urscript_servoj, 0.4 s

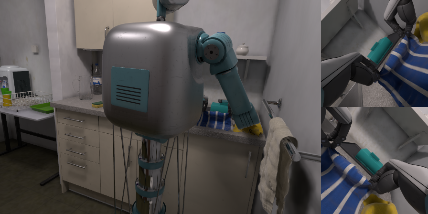R joints 20 25 -21 96 22 -47 9, 561 -209 381, 32 9 -94, 91 25 33, 0, tips 14 38 124, 22 47 125, 4 48 125. L joints 39 0 -64 82 -17 -74 61, 520 -45 381, 33 6 -94, -94 10 -32, 0, tips 18 -46 122, 21 -58 126, 3 -45 121. Torso joints 462. Base. Camera -698 -474 706, 82 52 -25, 54 -84 5
servoj([0.3516, 0.4293, -0.3660, 1.6695, 0.3787, -0.8271, 0.1608]) # right
rq_move(255) # right
set_thumb([0.014, 0.038, 0.124]) # right
set_index([0.022, 0.047, 0.125]) # right
set_middle([0.004, 0.048, 0.125]) # right
servoj([0.6870, -0.0013, -1.1213, 1.4354, -0.2974, -1.2931, 1.0681]) # left
rq_move(255) # left
set_thumb([0.018, -0.046, 0.122]) # left
set_index([0.021, -0.058, 0.126]) # left
set_middle([0.003, -0.045, 0.121]) # left
set_torso([0.462])
set_base([0.000, 0.000, 0.0000])

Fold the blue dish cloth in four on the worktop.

servoj([0.3558, 0.4871, -0.3511, 1.6443, 0.4615, -0.7922, 0.1228]) # right
set_thumb([0.022, 0.085, 0.095]) # right
set_index([0.016, 0.017, 0.105]) # right
set_middle([0.006, 0.031, 0.115]) # right
servoj([0.7054, -0.0826, -1.1272, 1.3366, -0.3202, -1.2778, 1.0835]) # left
set_thumb([0.022, -0.083, 0.096]) # left
set_index([0.018, -0.025, 0.107]) # left
set_middle([0.005, -0.039, 0.117]) # left
set_base([-0.003, 0.024, 0.0000])
